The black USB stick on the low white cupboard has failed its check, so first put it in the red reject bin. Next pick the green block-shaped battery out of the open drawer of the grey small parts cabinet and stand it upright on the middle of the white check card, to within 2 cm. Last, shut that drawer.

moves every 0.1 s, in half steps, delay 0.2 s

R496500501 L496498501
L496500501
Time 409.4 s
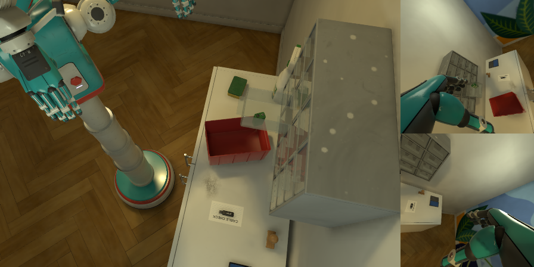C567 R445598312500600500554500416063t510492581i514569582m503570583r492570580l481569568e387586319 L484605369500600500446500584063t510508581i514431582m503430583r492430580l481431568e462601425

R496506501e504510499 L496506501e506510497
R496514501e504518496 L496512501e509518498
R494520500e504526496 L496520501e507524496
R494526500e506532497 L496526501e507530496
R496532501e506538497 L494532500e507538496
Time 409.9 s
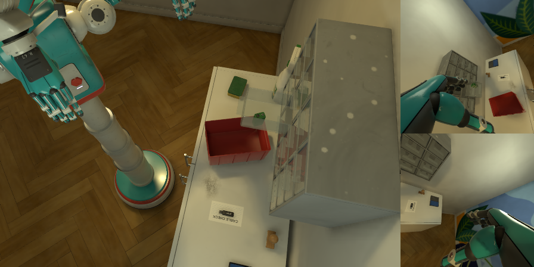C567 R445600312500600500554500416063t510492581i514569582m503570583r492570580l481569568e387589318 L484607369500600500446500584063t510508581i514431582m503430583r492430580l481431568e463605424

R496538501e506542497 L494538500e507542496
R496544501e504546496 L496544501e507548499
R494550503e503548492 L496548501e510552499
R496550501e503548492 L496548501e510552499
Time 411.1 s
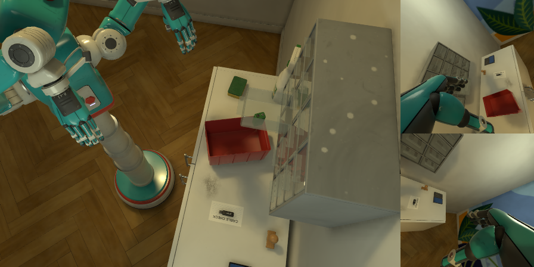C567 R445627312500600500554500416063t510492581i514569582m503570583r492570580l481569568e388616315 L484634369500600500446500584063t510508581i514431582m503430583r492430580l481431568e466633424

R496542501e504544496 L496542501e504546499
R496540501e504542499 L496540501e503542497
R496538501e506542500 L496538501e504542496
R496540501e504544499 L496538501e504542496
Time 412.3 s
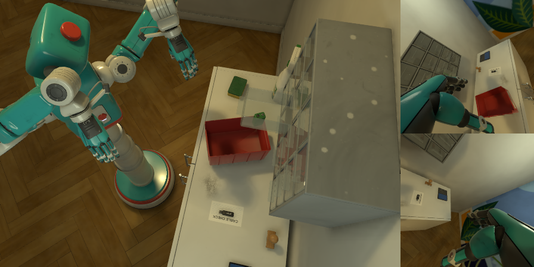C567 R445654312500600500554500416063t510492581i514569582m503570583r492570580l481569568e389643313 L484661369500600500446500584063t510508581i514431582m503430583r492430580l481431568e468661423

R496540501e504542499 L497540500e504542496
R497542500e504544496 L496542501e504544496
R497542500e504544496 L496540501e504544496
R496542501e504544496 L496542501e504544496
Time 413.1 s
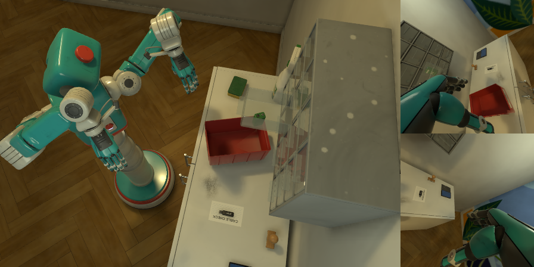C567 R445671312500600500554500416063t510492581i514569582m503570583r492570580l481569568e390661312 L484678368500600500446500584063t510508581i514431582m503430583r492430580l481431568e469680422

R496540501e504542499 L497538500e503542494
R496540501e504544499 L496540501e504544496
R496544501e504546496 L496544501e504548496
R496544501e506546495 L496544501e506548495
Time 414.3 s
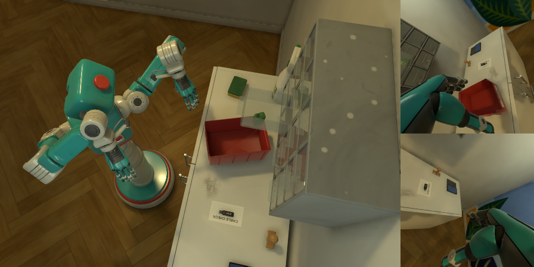C567 R445696312500600500554500416063t510492581i514569582m503570583r492570580l481569568e392688310 L484703369500600500446500584063t510508581i514431582m503430583r492430580l481431568e470707420

hold
hold
hold
R497508500e506510497 L497506500e504508496
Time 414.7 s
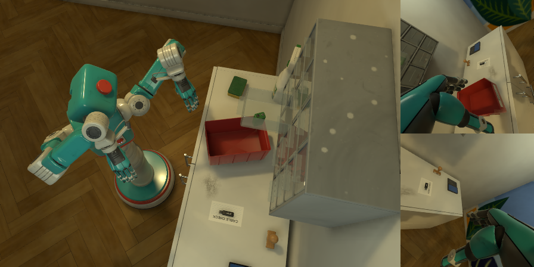C567 R445698312500600500554500416063t510492581i514569582m503570583r492570580l481569568e392689310 L484705369500600500446500584063t510508581i514431582m503430583r492430580l481431568e471708420

R497522500e509528495 L499520499e506524495
R497536500e510544493 L499536499e507540493
R497544500e509550492 L497542500e507548493
R496540501e507544493 L497538503e506544495
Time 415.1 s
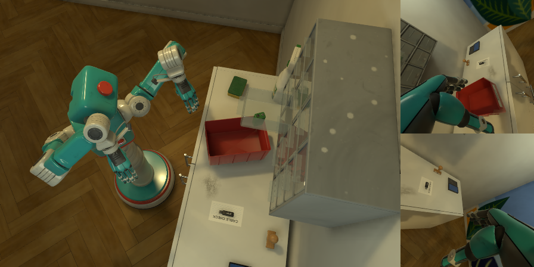C567 R445702312500600500554500416063t510492581i514569582m503570583r492570580l481569568e393694309 L484710368500600500446500584063t510508581i514431582m503430583r492430580l481431568e472713419

R494526503e507530496 L496526504e504532496
R496508504
hold
hold
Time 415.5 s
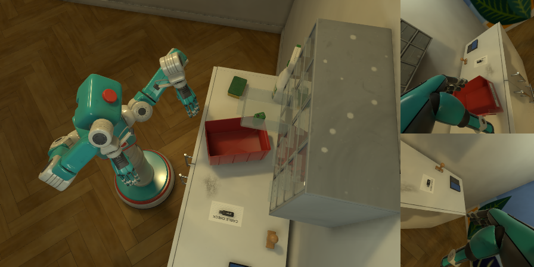C567 R445708312500600500554500416063t510492581i514569582m503570583r492570580l481569568e394701308 L484715369500600500446500584063t510508581i514431582m503430583r492430580l481431568e472720418

hold
L501504486492504497500t500497501i500503501m500504500r500504500l500502501
L506510471482508492500t500488501i500512501m500512500r500512500l500509504
L512514459473510492500m500512500r500512500
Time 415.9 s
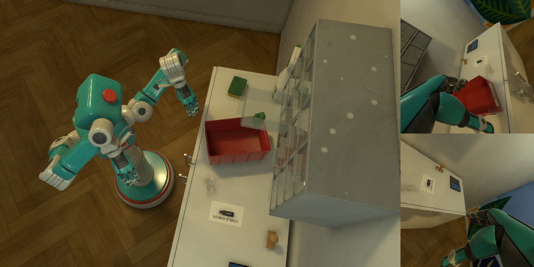C567 R445708312500600500554500416063t510492581i514569582m503570583r492570580l481569568e394700308 L485716368501600498446502584063t510507581i514431582m503431583r492431580l481432568e473720418

L513518452469512490500t500489500i500510500m500512500r500512500l500507503
L515520445465514489500t500493499i500507499m500505500r500505500l500507501
L515520440464516487500t500497500i500503500m500504500r500504500e578594407
L517522433465516489500i500500499m500501500r500502500e559594392
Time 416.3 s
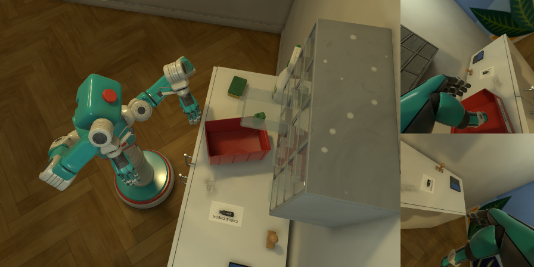C567 R445708312500600500554500416063t510492581i514569582m503570583r492570580l481569568e394700308 L488719357507597476455524586038t510494582i514445583m503445583r492445580l481442572e482732412

L522524429465514491500t500491499i500503499m500503499e534592407
L526528425465514491500t500498500i500501500m500501500e512586424
L530532418468518492500t501490499i500506500m500504500
L537534410476520492500t500503500i500500501m500500501
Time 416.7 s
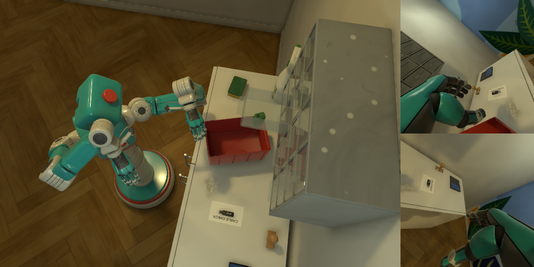C567 R445708312500600500554500416063t510492581i514569582m503570583r492570580l481569568e394700308 L494725339509585449469551580030t510488582i514448583m503448582r492447580l481445572e491751393

L541536406486520491500i500499500
L545536404502520490500
L545536407516518488500e503488435
L542536415527516488500e502476422
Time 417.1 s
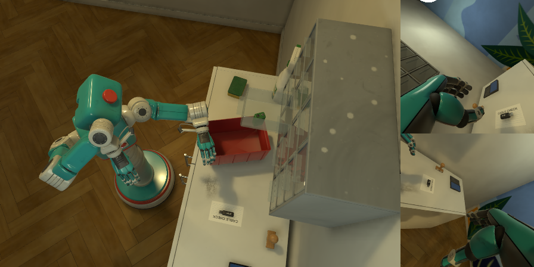C567 R445708312500600500554500416063t510492581i514569582m503570583r492570580l481569568e394700308 L503732322506581442482558579032t510490582i514448583m503448583r492447580l481445572e490759382

L537538425535512487500
R496500501 L533540435536508486500
L529546440537506485500
L525562444536504483500
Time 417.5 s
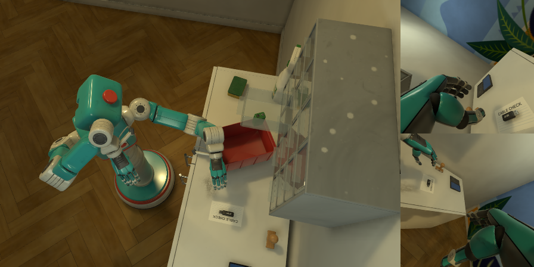C567 R445708312500600500554500416063t510492581i514569582m503570583r492570580l481569568e394700308 L511741305509591461494540591033t510490582i514447583m503448583r492447580l481445572e490753367

L524576446535500479500
L522584450532498479500
L518584454531498480500
L513574464525496483500
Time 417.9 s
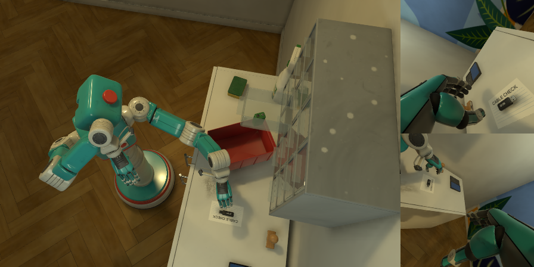C567 R445708312500600500554500416063t510492581i514569582m503570583r492570580l481569568e394700308 L517756294521596484499516599033t510490582i514447583m503448583r492447580l481445572e487749356

L508556473519496485500
L503530489510498491500
L499508499
hold
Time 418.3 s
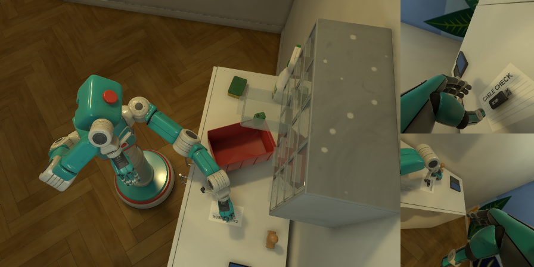C567 R445708312500600500554500416063t510492581i514569582m503570583r492570580l481569568e394700308 L521768288531595499498502600033t510490582i514447583m503448583r492447580l481445572e482747349

hold
hold
hold
L498520507500504500500
L502542509500508500500
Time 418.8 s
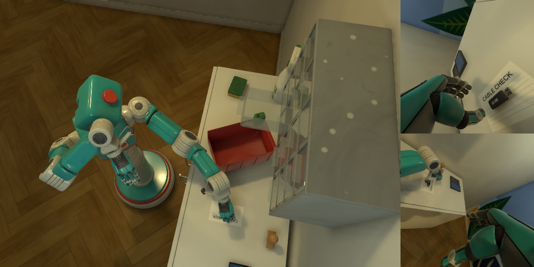C567 R445708312500600500554500416063t510492581i514569582m503570583r492570580l481569568e394700308 L521769287531595499498502600033t510490582i514447583m503448583r492447580l481445572e482747348

L505552509500510500500
L504550507500508500500
L498542507
L494528505500502500500
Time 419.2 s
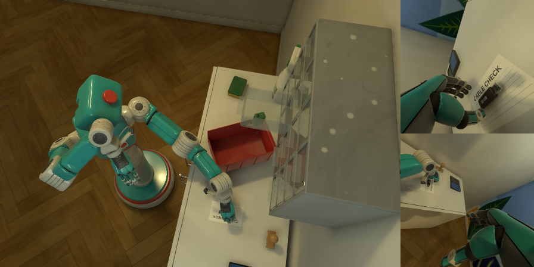C567 R445708312500600500554500416063t510492581i514569582m503570583r492570580l481569568e394700308 L523779288531595497504502600033t510490582i514447583m503448583r492447580l481445572e481750348

L493514504
hold
hold
hold
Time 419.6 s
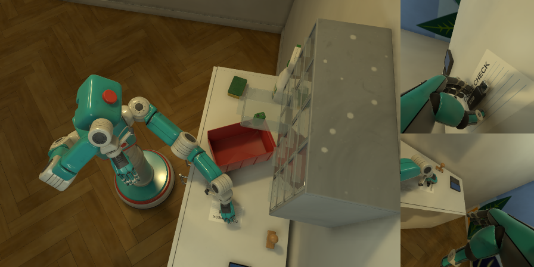C567 R445708312500600500554500416063t510492581i514569582m503570583r492570580l481569568e394700308 L523782288531595497505502600033t509491582i513448582m503448583r492447580l481445572e481751348

L494500505t500495500i501505500m500506499r500505500l500506500
hold
Lm500506499r500505500l501506500
L494500505t500496500i501504500m500505500r500505500l501506500
Lt500496500i500504500m500504500r500505500l500505500
